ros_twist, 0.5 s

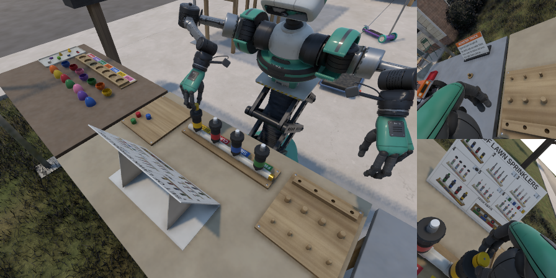R 532 -140 167, 2 -1 -100, 99 10 2, 19, tips 16 30 125, 24 64 126, 7 63 125, -10 42 60, -22 41 54. L 458 455 219, 0 0 -100, -81 -58 0, 51, tips 15 -14 124, 24 -79 125, 7 -79 126, -10 -40 66, -21 -39 59. Base. Camera 991 375 699, -48 -48 -73, -67 74 -3

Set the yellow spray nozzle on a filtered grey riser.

right_twist: {linear: {x: 0.000, y: 0.000, z: 0.001}, angular: {x: 0.00, y: 0.00, z: 0.00}}
right_gripper: {position: 0.026}
right_thumb: {thumb_x: -0.001, thumb_y: -0.016, thumb_z: 0.001}
right_index: {index_x: 0.000, index_y: 0.011, index_z: 0.001}
right_middle: {middle_x: 0.000, middle_y: 0.009, middle_z: 0.001}
right_ring: {ring_x: 0.000, ring_y: 0.000, ring_z: 0.000}
right_little: {little_x: 0.000, little_y: 0.000, little_z: 0.000}
left_twist: {linear: {x: 0.000, y: 0.000, z: 0.000}, angular: {x: 0.00, y: 0.00, z: 0.00}}
left_gripper: {position: 0.051}
left_thumb: {thumb_x: 0.000, thumb_y: 0.000, thumb_z: 0.000}
left_index: {index_x: 0.000, index_y: 0.000, index_z: 0.000}
left_middle: {middle_x: 0.000, middle_y: 0.000, middle_z: 0.000}
left_ring: {ring_x: 0.000, ring_y: 0.000, ring_z: 0.000}
left_little: {little_x: 0.000, little_y: 0.000, little_z: 0.000}
cmd_vel: {linear: {x: 0.000, y: 0.000}, angular: {z: 0.000}}
